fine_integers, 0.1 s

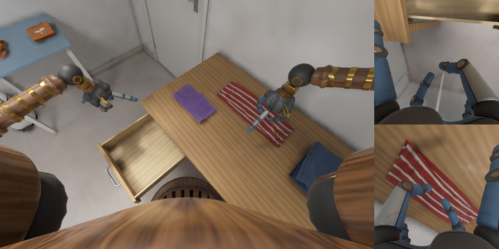R 519 -414 873, 0 0 -100, 77 64 0, 44, tips 0 -32 179, 146 0 157, 0 32 179, -146 0 158. L 602 421 870, 24 -7 -97, -97 -1 -24, 24, tips 0 22 179, 146 0 158, 0 -22 179, -146 0 157. Base. Head 0 63. Camera 98 0 1591, 45 0 -89, 0 -100 0
51925,-41415,87333,-13268,-28457,-36,4373,0,-3151,17896,14615,-3,15738,-2,3182,17884,-14554,18,15771,60189,42067,87002,-21265,21165,-3287,2444,0,2184,17865,14592,14,15755,34,-2220,17865,-14603,9,15743,0,0,0,17,10996

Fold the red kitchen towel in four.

53519,-41145,87014,-13266,-28458,-38,4553,0,-3246,17896,14574,-3,15783,-2,3193,17881,-14583,20,15745,60190,42076,86994,-21273,21168,-3297,2439,0,2224,17866,14593,15,15753,-11,-2280,17891,-14594,9,15752,0,0,4,40,10993
